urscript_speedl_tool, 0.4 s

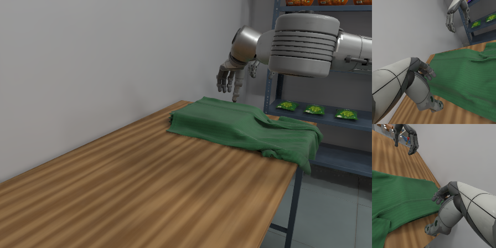R 350 263 1298, -14 99 -2, -97 -14 -18, 68, tips 12 9 134, 25 93 135, 7 93 135, -11 94 131. L 161 263 986, -3 99 13, 23 14 -96, 68, tips 12 -9 134, 25 -93 135, 7 -93 135, -12 -94 131. Base. Camera 475, 0 36 93, 100 0 0

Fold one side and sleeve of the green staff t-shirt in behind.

speedl(in_tool([0.000, 0.000, 0.000, 0.00, 0.00, 0.00]), a=5) # right
rq_move(87) # right
set_thumb([0.000, 0.000, 0.000]) # right
set_index([0.000, 0.000, 0.000]) # right
set_middle([0.000, 0.000, 0.000]) # right
set_ring([0.000, 0.000, 0.000]) # right
speedl(in_tool([0.000, 0.000, 0.000, 0.00, 0.00, 0.00]), a=5) # left
rq_move(87) # left
set_thumb([0.000, 0.000, 0.000]) # left
set_index([0.000, 0.000, 0.000]) # left
set_middle([0.000, 0.000, 0.000]) # left
set_ring([0.000, 0.000, 0.000]) # left
set_base([0.190, 0.000, 0.003])
